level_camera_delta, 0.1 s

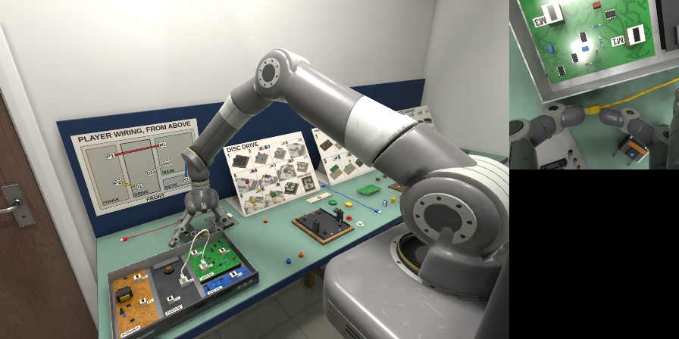R -200 532 740, -1 99 -10, -97 -3 -23, 16, tips 0 -23 158, 30 111 168, 0 16 160, -30 104 172. Base. Camera 1380, -2 37 93, 100 5 0

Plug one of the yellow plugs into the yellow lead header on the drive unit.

R500498500500500500485t500504498i500501499m500495498r500497501
